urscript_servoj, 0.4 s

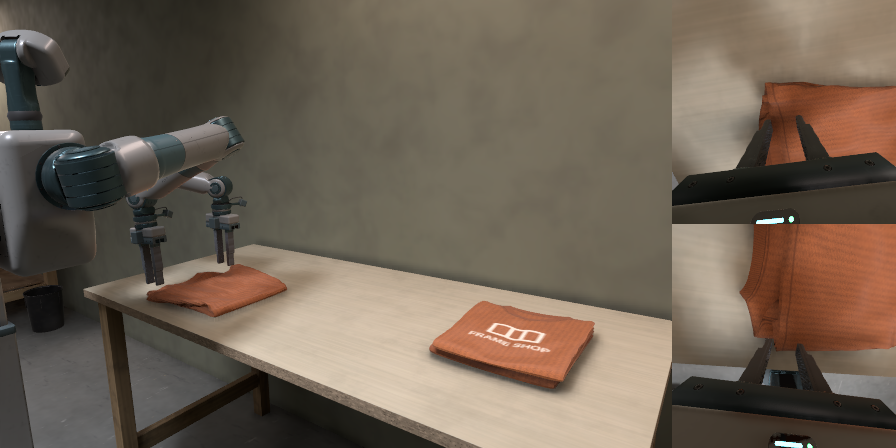R joints 101 -12 -116 106 -84 65 114, 391 136 64, 0 -9 -100, -1 -100 9, 45. L joints 88 27 -102 87 89 -77 -119, 659 133 64, 0 -1 -100, -1 -100 1, 45. Torso joints 709. Base. Camera -353 -1203 503, 76 62 -19, 63 -78 -3
servoj([1.7651, -0.2102, -2.0216, 1.8475, -1.4663, 1.1361, 1.9842]) # right
rq_move(166) # right
servoj([1.5325, 0.4677, -1.7778, 1.5237, 1.5476, -1.3393, -2.0846]) # left
rq_move(166) # left
set_torso([0.709])
set_base([0.000, 0.000, 0.0000])

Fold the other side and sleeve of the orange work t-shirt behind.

servoj([1.7074, -0.2380, -2.0837, 1.8285, -1.5346, 1.1008, 2.0186]) # right
servoj([1.4803, 0.4589, -1.7997, 1.5113, 1.5031, -1.2990, -2.0753]) # left
set_torso([0.708])
set_base([0.000, 0.000, 0.0001])
